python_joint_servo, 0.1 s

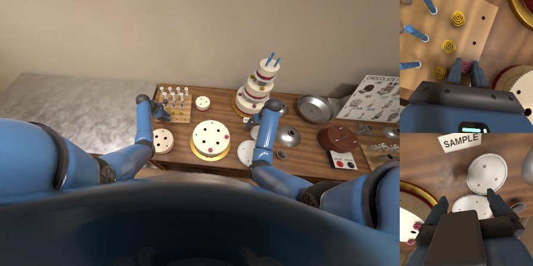R joints 11 15 93 0 -108 -11, 515 -300 110, 0 0 -100, 0 -100 0, 94. L joints 19 22 67 26 -92 85, 563 283 50, 11 -42 -90, -97 -25 0, 25. Torso joints 710. Base. Camera 91 7 854, 42 5 -90, 11 -99 0
right.servo_j([0.191, 0.260, 1.618, 0.000, -1.878, -0.191])
right.gripper.move(0.094)
left.servo_j([0.340, 0.384, 1.173, 0.451, -1.600, 1.487])
left.gripper.move(0.025)
torso.move(0.710)
base.move(0.000, 0.000, 0.000)

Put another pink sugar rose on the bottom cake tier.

right.servo_j([0.192, 0.259, 1.618, 0.000, -1.878, -0.192])
left.servo_j([0.337, 0.374, 1.243, 0.453, -1.652, 1.515])
left.gripper.move(0.021)
